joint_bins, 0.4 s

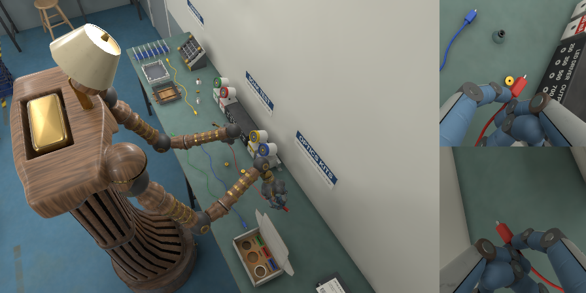R joints 35 26 -51 90 -15 -101 -102, 739 -377 144, 23 -54 -81, -30 75 -58, 0, tips 0 19 150, 11 0 175, 0 -24 110, -10 0 174. L joints -12 21 -11 87 -33 -113 -87, 677 187 142, 9 57 -82, 11 81 57, 0, tips 0 -19 149, 13 -3 176, 0 24 110, -8 -5 174. Torso joints 530. Base. Camera 144 -924 1688, 24 54 -80, 91 -42 -2

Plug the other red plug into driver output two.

141 113 108 183 120 106 96 0 128 128 128 128 128 128 128 128 128 128 128 128 145 110 120 183 117 126 66 0 128 128 128 128 128 128 128 128 128 128 128 128 128 128 128 128
